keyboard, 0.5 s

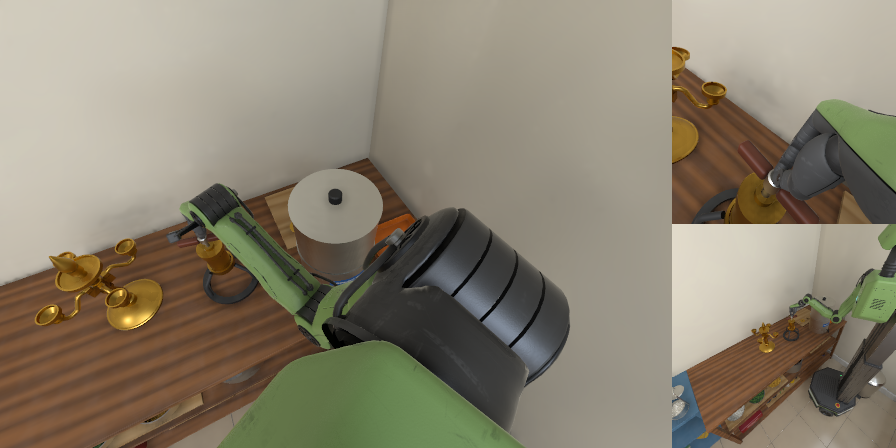R -340 582 368, -19 98 -8, -65 -7 76, 0, tips 15 44 123, 17 52 125, 6 44 66, -10 42 58. Base. Camera 849, 0 83 56, 100 0 0

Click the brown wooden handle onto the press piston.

> d1 f5 thumb 1 1 0 index 1 -1 -1 middle 0 1 -2 ring 0 0 -1
